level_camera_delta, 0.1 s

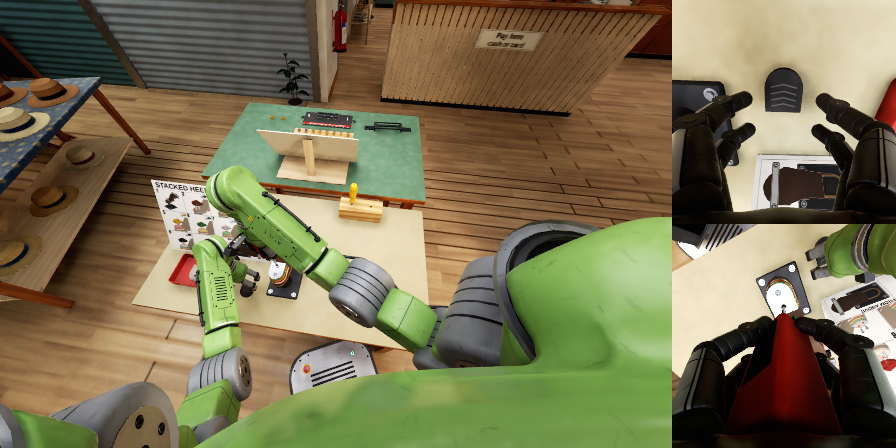R -195 574 288, -1 100 1, -87 -1 50, 20, tips 20 -18 145, 18 18 145, -18 17 145, -18 -18 145. L -338 806 269, 0 100 0, -99 0 14, 62, tips 19 39 147, 18 -39 147, -18 -39 147, -18 39 147. Base. Camera 862, 0 84 54, 100 0 0

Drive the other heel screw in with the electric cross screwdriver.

R501507500499500499485t499521490i500468484m500469484r500532483 L500500500500500500501t500500500i500500500m500500500r500500500 B500500500
